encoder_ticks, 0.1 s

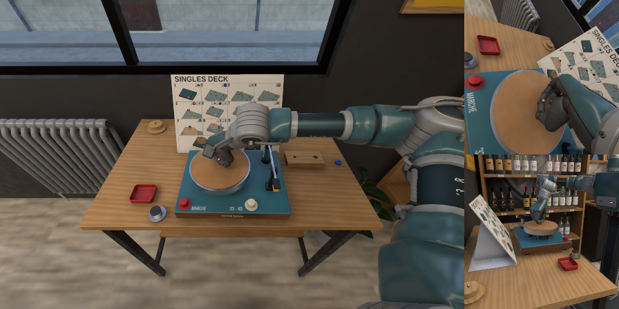R joints 98 54 -101 121 -116 58 -130, 510 -89 917, 0 0 -100, 90 43 0, 0, tips 17 37 106, 19 54 109, 7 45 63, -10 42 57, -22 42 51. Torso joints 621. Base. Camera 131 -25 1344, 68 -18 -71, -26 -97 0
3160,2661,903,3423,726,2705,572,0,17,37,106,19,54,109,7,45,63,-10,42,57,-22,42,51,621,0,0,2048

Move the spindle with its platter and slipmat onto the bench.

3156,2670,905,3429,717,2693,576,1,22,63,86,25,28,86,7,45,63,-10,42,57,-21,42,52,621,0,0,2048
